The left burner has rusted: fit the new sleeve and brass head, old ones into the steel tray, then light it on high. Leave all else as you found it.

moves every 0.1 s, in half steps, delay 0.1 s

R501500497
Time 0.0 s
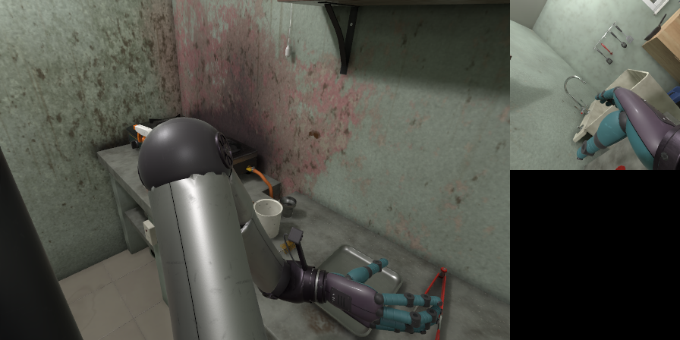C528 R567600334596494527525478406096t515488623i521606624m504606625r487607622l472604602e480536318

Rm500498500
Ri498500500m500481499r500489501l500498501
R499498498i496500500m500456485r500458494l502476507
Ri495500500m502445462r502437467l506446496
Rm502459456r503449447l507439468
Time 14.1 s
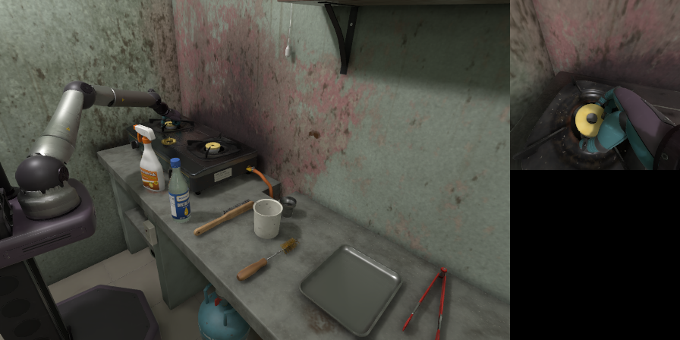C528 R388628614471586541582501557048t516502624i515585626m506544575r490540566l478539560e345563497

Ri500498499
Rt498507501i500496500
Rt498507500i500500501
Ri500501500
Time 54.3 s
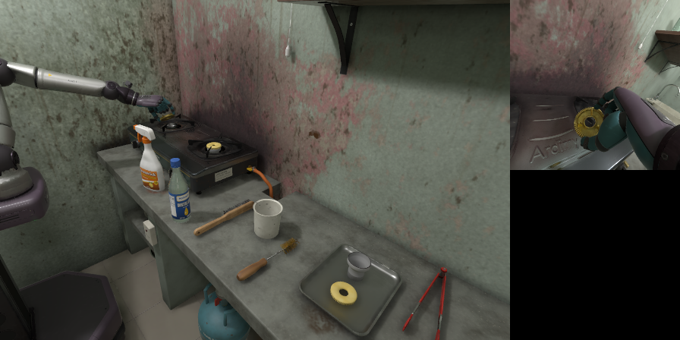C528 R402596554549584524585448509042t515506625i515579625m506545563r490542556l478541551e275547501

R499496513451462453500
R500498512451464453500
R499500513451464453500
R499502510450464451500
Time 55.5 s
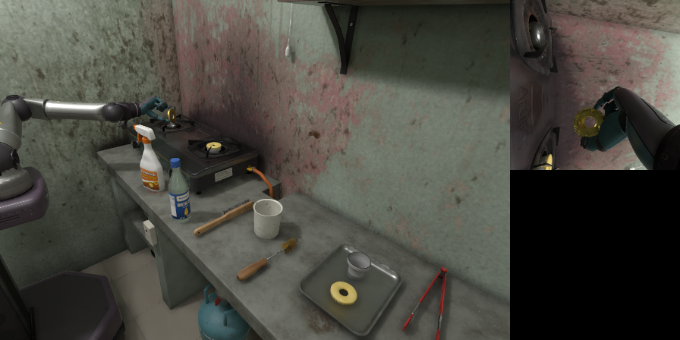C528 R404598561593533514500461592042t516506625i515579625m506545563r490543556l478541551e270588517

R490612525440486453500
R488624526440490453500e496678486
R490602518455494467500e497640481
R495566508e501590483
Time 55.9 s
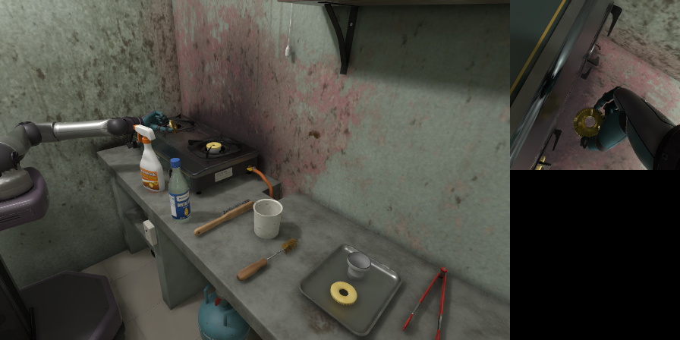C528 R402617565598513513487496599042t516506625i515579625m506545563r490543556l478541551e270616516

R496530500e501540490
R496514498499500498500e497514495
Re496504498
hold
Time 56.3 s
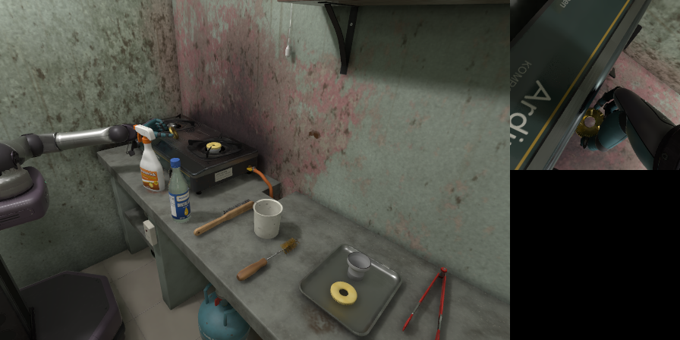C528 R402621566599510513487500599042t516506625i515579625m506545563r490543556l478541551e269621515

hold
hold
R492502495499500503500t500516499i502485498
R485506495500500504500t500507500i501494500
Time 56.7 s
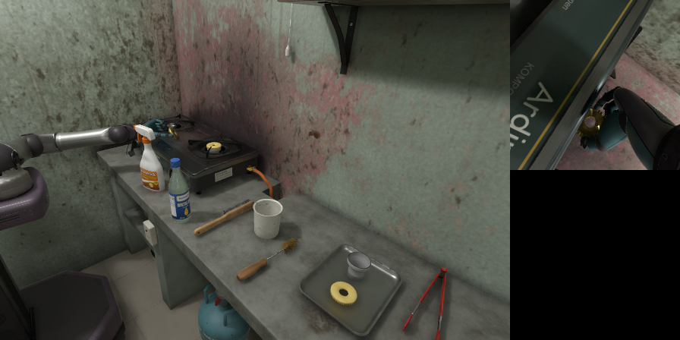C528 R402621566599511513487500599042t516506625i515579625m506545563r490543556l478541551e269621515

R477508493500500507500t500499500i500501500
R475508494499500510500
R473508495499500513500
R475510494498500515500t500501500
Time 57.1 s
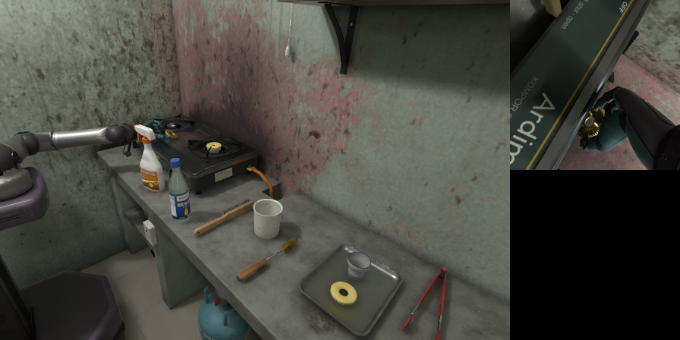C528 R398623565598516513487500599044t516504624i515581625m506545563r490543556l478541551e265617514

R480512494498500523500t499502500i500502500m500499510r500497510l501498509
R483512496497500528500t499505500i500504500m500499507r500497507l501498506
R489508498498500523500m500500506
Rt500506500m500500504r500500502l500500502
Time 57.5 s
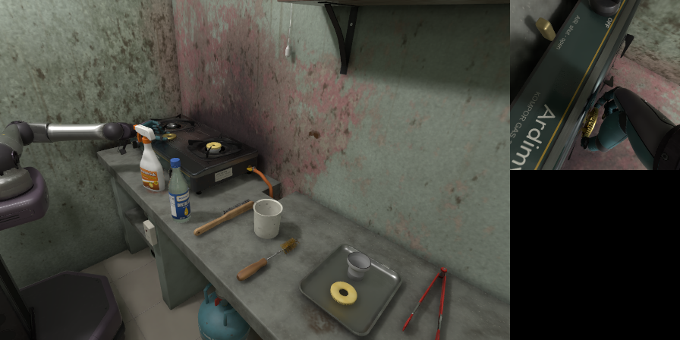C528 R394626565595529513487500599043t514507624i515584625m506544571r490540563l479539557e264604515

Rt501505500
Rt501505500r500500502
R501498497r500500502l500500502
Ri500498501
Rt501503500l500500501
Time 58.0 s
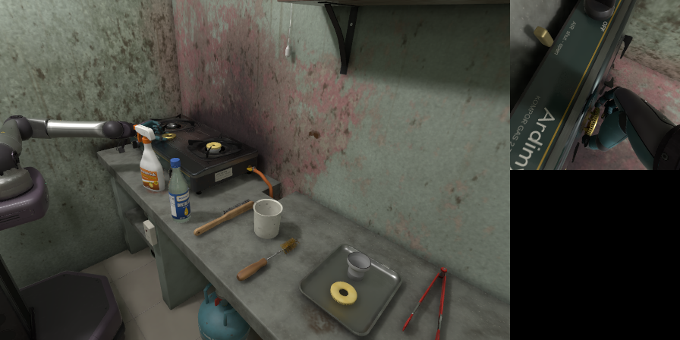C528 R394626565594531513487500599040t514510624i515586625m506543574r490540565l479539559e264602515

Rt501496500i500504500
Rt501491500i501508500
Rt501489500i501509500
Rt500493500i500504500
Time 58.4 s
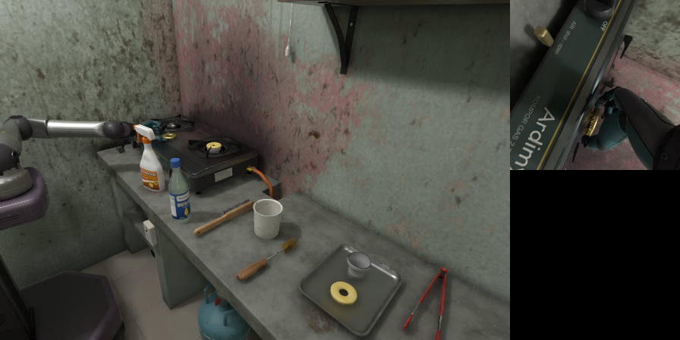C528 R394626565594531513487500599049t515504625i515592626m506543574r490540566l478539560e264602515

R501498497499500503500
R502496496497496514500
R505494497494492528500e536408513
R507492496490488537500
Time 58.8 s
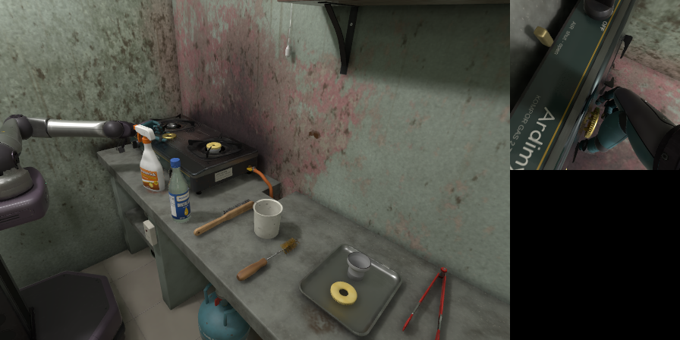C528 R394626565593534513486500599055t515499624i515594626m506543574r490540566l478539560e266596516

R510490496491486541500
R510490496491486541500
R510490496491486541500
R510490496491486541500e579418498
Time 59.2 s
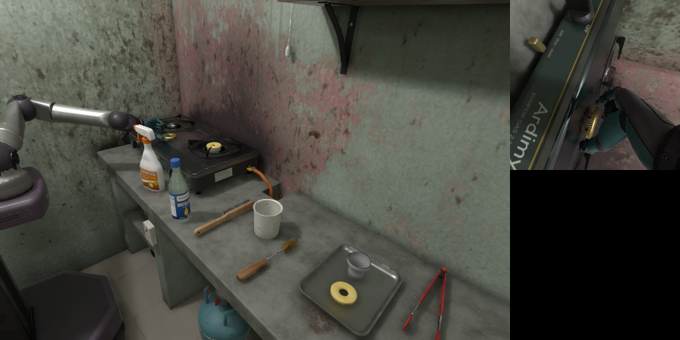C528 R395626565581556517478502598055t515499624i515594626m506543574r490540566l478539560e278576517

R510490496491486541500e581432496
R510492496489486542500e582448498
R510492496491486541500
R507494496
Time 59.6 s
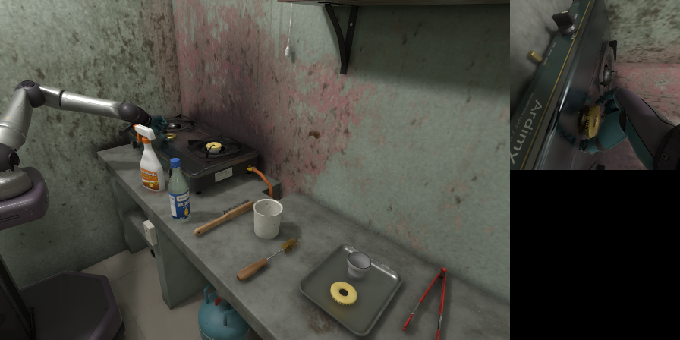C528 R396626565564575519469501595055t515499624i515594626m506543574r490540566l478539560e292566517

R504496495498496515500
hold
hold
hold
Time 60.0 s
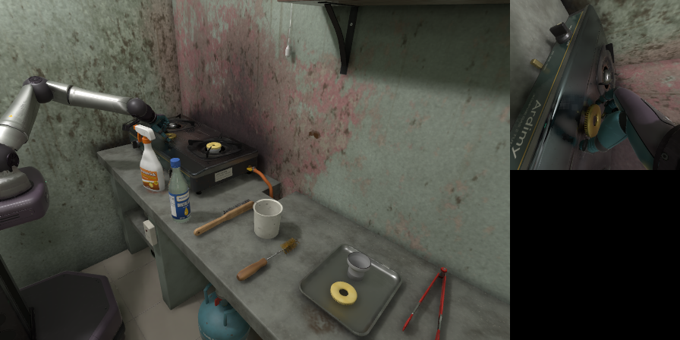C528 R397626564555581520467500594055t515499624i515594626m506543574r490540566l478539560e295564517

Rt500505500i500497500
hold
Ri500497500
Rt500504500i500497500
Rt500504500i500497500
Rt500504500i500497500
Rt500504500i500497500
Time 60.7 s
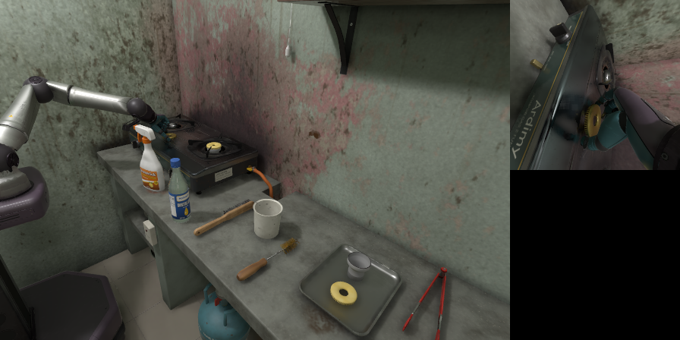C528 R397626564555581520467500594044t515507624i515589626m506543574r490540566l478539560e295564517

Rt500504500i500497500
Rt500504500i500496500
Rt500502500i500498500
Rt500506500i500494500m500500498r500500498l501500498
Rt500510500i501489500m500500497r500500497l501500497
R501496497t500511499m500500497
R501488497t500512499i501488500m500500497r500500497l501500497
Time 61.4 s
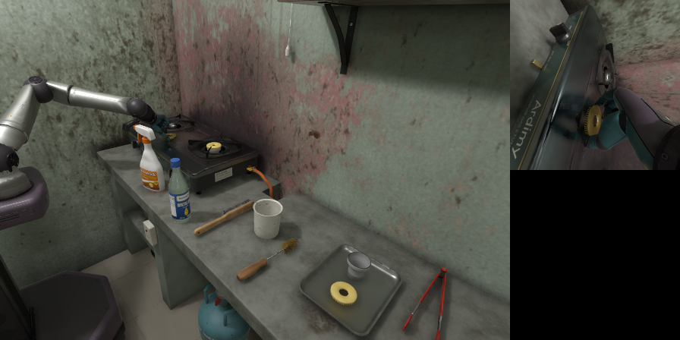C528 R397626564555581520467500594040t515510625i515586626m506544571r490540563l479539557e295564517

R498474501m500500497r500500497
R495446522500498500500m500500497l500500498
R487426546500496500500m500500497r500500497l500500498
R477430576500488500500e502492496
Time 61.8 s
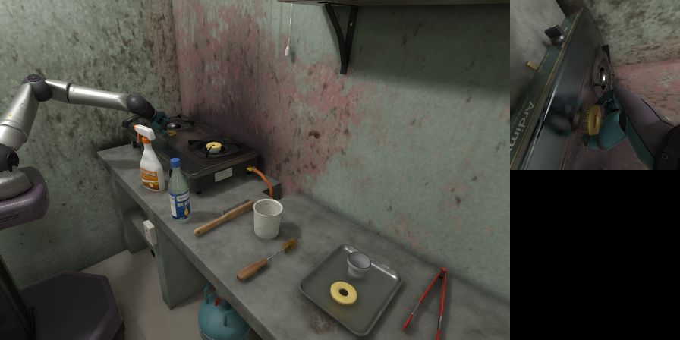C528 R396619568555581520466500594040t515511624i515586626m506544568r490540560l479539555e295561515

R468454596500480500500t501511499m500500497r500501497l500501498e510508505
R465482610500474500500
R464496612500472500500m500500497l500501498
R464504615502476499500m500501498r499501498
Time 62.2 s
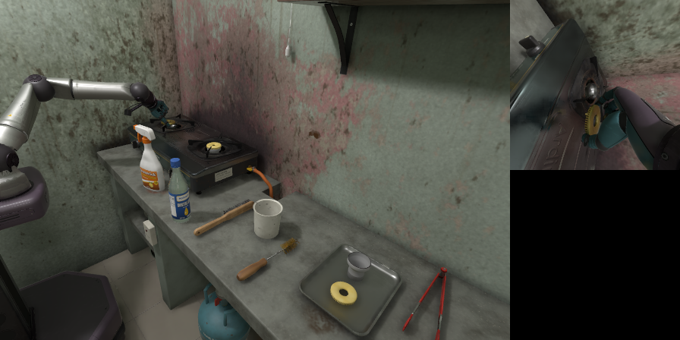C528 R391614586552581526454500589040t516511624i515586626m506544565r490541558l479540552e298563517

R464508615502480499500
R465514617
R470516609m500501499r500502499l500501499
R478512578
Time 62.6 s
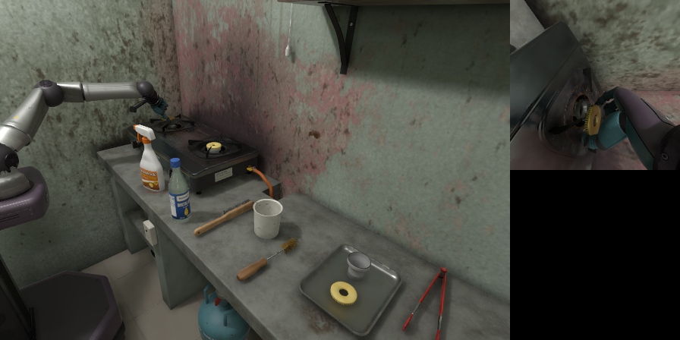C528 R385616606550581531446501584040t516511624i515586626m506545563r490542556l478541551e304570519

hold
R496498509
hold
hold
R510514505
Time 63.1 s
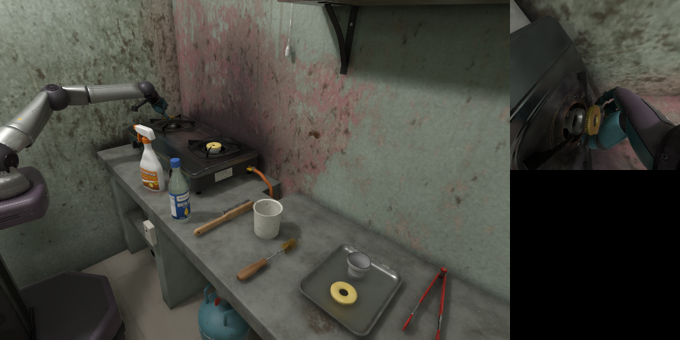C528 R383617611550581531447500584040t516511624i515586626m506545562r490543556l478542551e305572520

R520530513
R523540514
R517536508e521532508
R506526501
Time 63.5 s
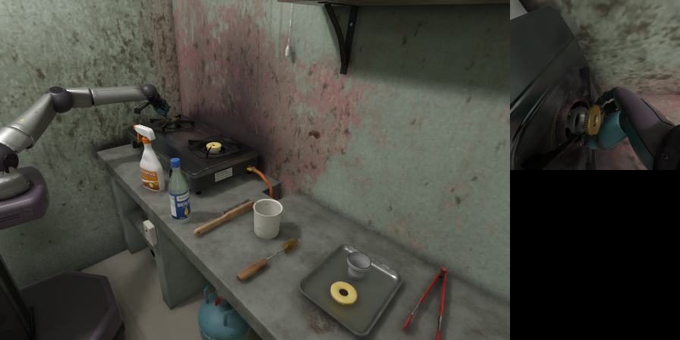C528 R386622614550581531447500585040t516511624i515586626m506545562r490543556l478542551e309576521

R502518499
R499516498
R501512497
R500508496
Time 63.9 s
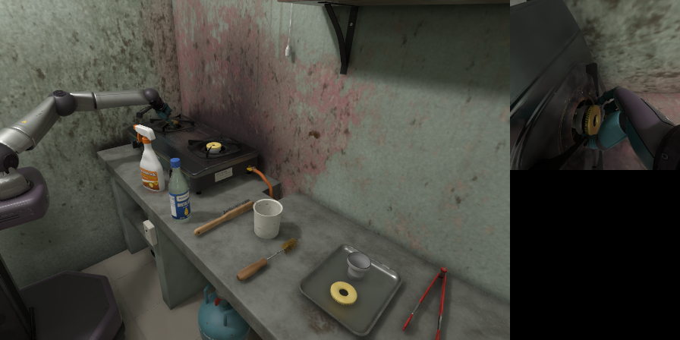C528 R387626614550581531447500585040t516511624i515586626m506545562r490543556l478542551e309578522

hold
hold
hold
Rt500508500i500491500
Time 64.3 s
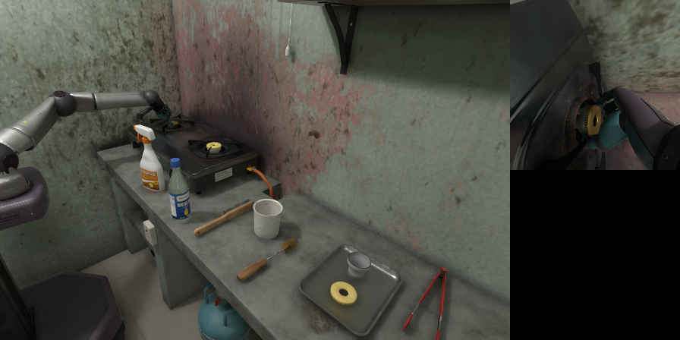C528 R387627614550581531447500584040t515511624i515586626m506545562r490543556l478542551e309578522

Rt500503500i500497500
Rt500499500i500501500
Rt500497500i500503500
Rt500495500i500505500
Rt500491500i500507500m500499505r500498504l500499504
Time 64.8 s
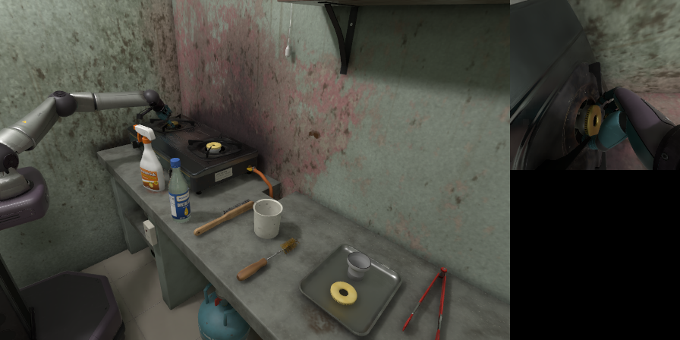C528 R387627614550581531446500584044t515508624i515589626m506545562r490543556l478542551e309578522

Rt500491500i500503500m500498507l500499503
Rt501492500m500499508r500498507l501498505
R499496498m500500506r500500504l500500503
R499486498m500500505r500500504l500501503
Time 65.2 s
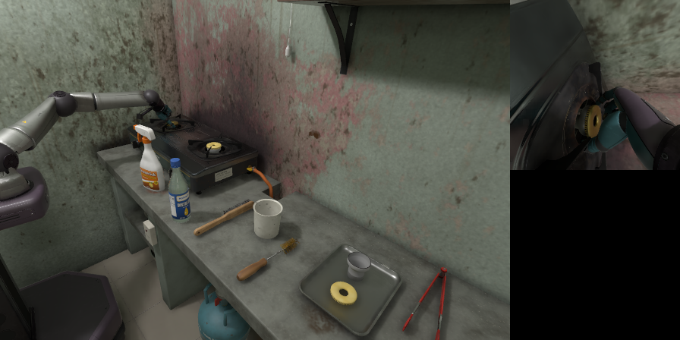C528 R387627614550581531446500584056t515498624i515593626m506544570r490541561l478540555e309578522

R497474495r500500502l500500502
R483456480504494495500t501501500r500500502
R468446464506490491500t500503500r500500502
R456438452510486486500t499504500l501500501
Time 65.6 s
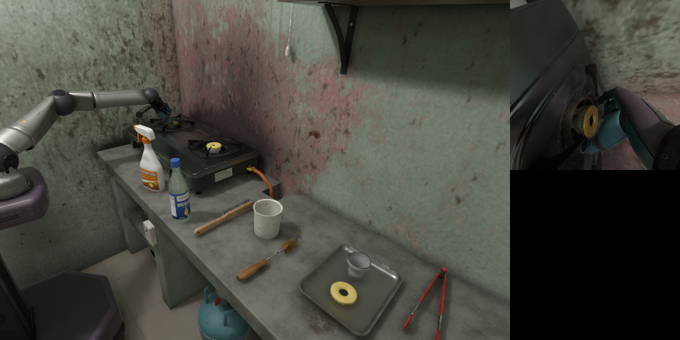C528 R386622613550580533445500584056t516497624i515593626m506544574r490541564l478540558e305574521

R455440451510486486500t499503500r500499501
R468456464r500499501
R483478480l500499501
hold
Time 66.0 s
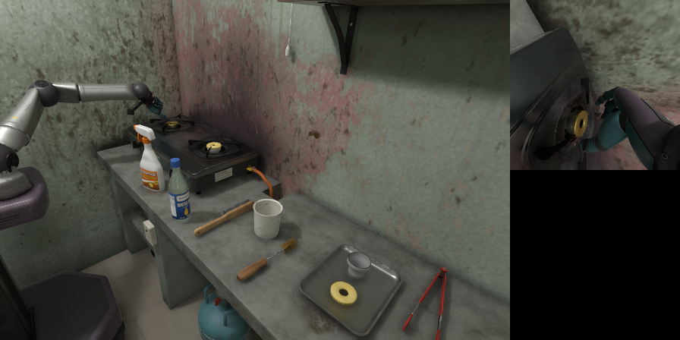C528 R379613606553574541439500579052t515501625i515593626m506544574r490540566l479540559e296567518

hold
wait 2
Ri500501500m500500501
Rt500497500i502504500m499501512
Rt500492500i505509500m499509532
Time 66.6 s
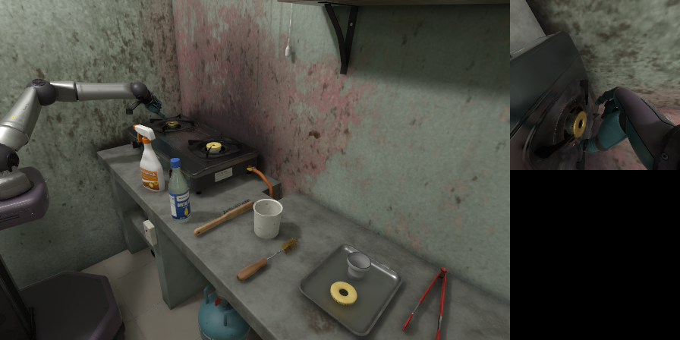C528 R379613606553575541439500579053t515501625i515593626m506543575r490540566l478539559e296567518

Rt500489499i506510499m499537546
Rt500490498i507508498m501559537
Ri504504499m501546518
Rm501528502
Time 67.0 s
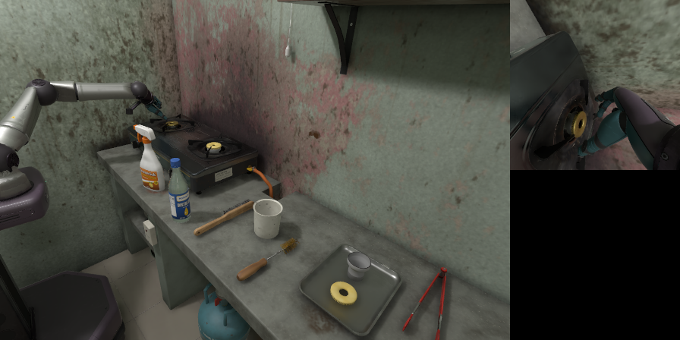C528 R379613606553575540439500579091t515489623i522602626m506588625r490540566l478539559e296567518

Rm500511499
hold
Rm500503500
R495498492502500499500t501511502i500495501m500493500
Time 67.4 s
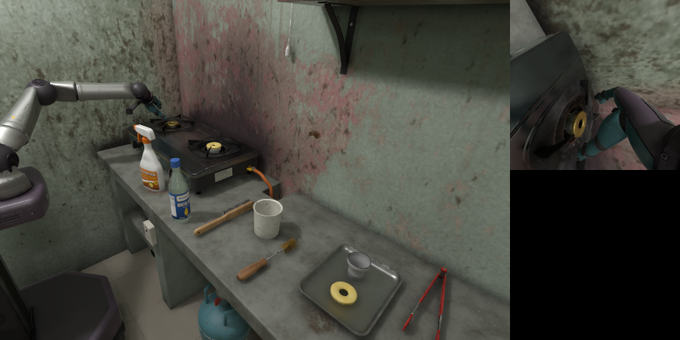C528 R379613606553575540439500579096t514487623i523606624m506606625r490540566l478539559e296567518

R468502468506498491500t500518502i500488501m500487500e450494492
R437510441514496484500t500516501i500487501m500488500e405484477
R413516418518494479500t500511500i500489500m500488500e375480463
R405518409518494477500t500511500i500489500m500488501e371482454
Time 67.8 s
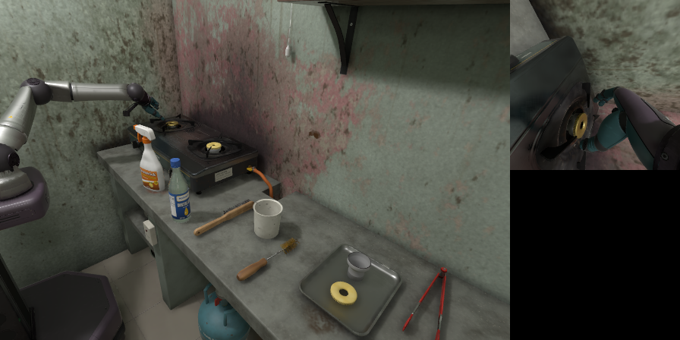C528 R372614600556570545438499578074t515504625i523593626m506593625r490540566l478539559e283564515

R406518408518494477500t500514500i500489500m500488500e378492449
R407522409518494477500t500514500i500489500m500488500e381504447
R408528411520492476500t500510500i500489500m500488500e384522448
R411536415522494474500t500498500i501495500m500496500e388542450
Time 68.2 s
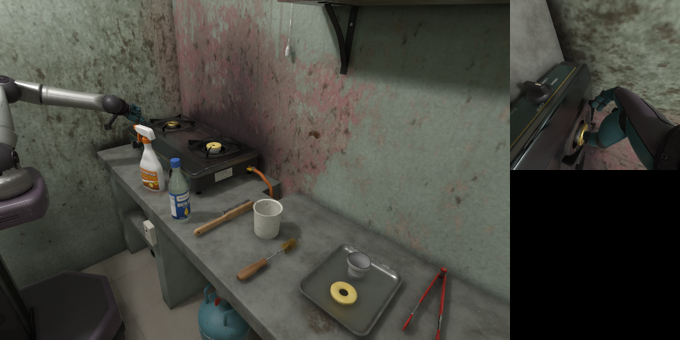C528 R356617586563556554435499576045t515519625i523579626m506578625r490540566l478539559e263564506

R422552426524494471500t500503499i500497499m500498499r500500499l501500499e396576462
R438568440527496468500t500503500i500495500m500496500r500501500l501500500e410606474
R459586457529498467500t500503500i500497500m500497500r500500499e425640486
R472594470529500467500t501506499i500496500m500496500r500500498l500500499
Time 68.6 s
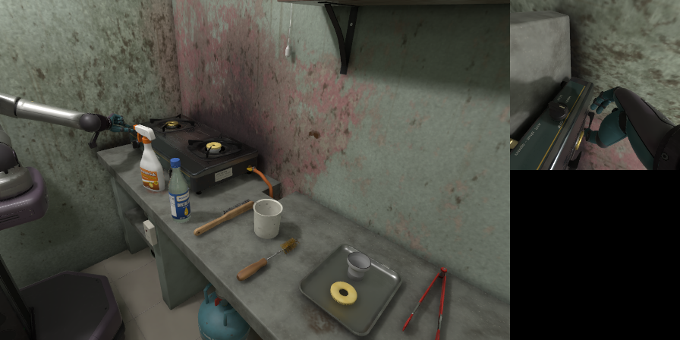C528 R344626574569536563432500574035t515523624i523573625m506572625r490540566l479539559e247580501

R487596482529500467500t500501500i500499500m500499500r500499500l500500501
R497588492527500471500t500505499i500497499m500497499r500500499l500500499
R516564506519502481500t500501500i500499500m500499500r500500501l500500501
R528536522t500498500
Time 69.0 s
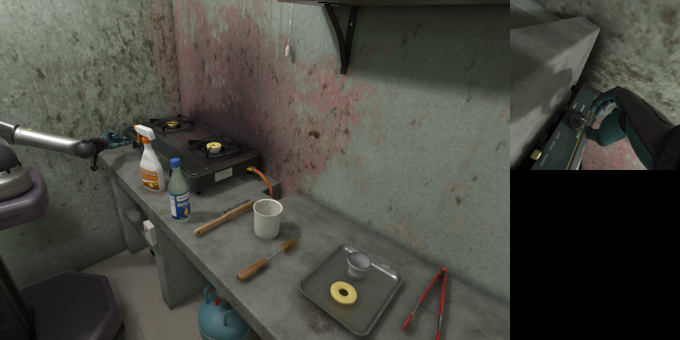C528 R341641572573512567432500573029t515526624i524570625m506569625r490540565l479539559e243604500

R530512526505500497500m500501501
R526504522e524516520
R517500513e515512512
R513498509500500500500e509510506
